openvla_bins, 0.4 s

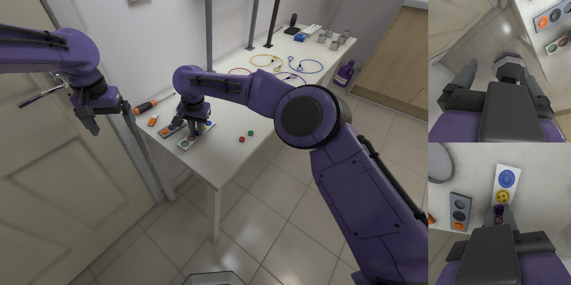R -61 -44 691, 1 59 81, 96 22 -18, 20. L -277 -38 538, 0 64 77, 100 -6 5, 94. Camera 526, 0 -64 -77

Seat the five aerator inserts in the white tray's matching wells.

128 128 128 128 128 128 84 128 128 128 128 128 128 255
